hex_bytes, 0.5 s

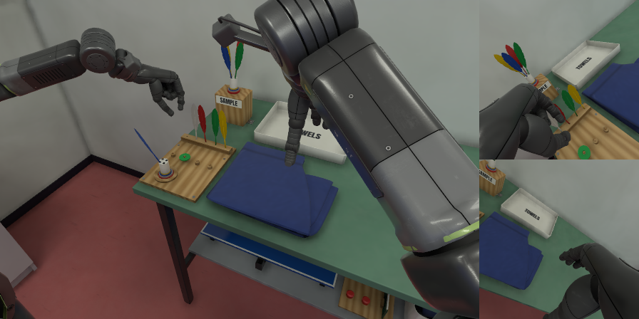R 101 276 380, 0 100 0, 54 0 84, 96, tips 15 -12 123, 21 106 124, 4 106 125, -13 107 122, -28 104 102. L -175 403 690, 23 97 -5, -70 13 -70, 6, tips 15 -32 124, 16 -62 126, 6 -44 74, -10 -40 66, -21 -39 60. Base. Camera 608, -1 64 76, 100 1 0

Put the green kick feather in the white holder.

7F58018038008008000008008008008008008008008008008008008008008008008B33B493F6F85824C3F03800800800800800800800800800800800800800800800800800800
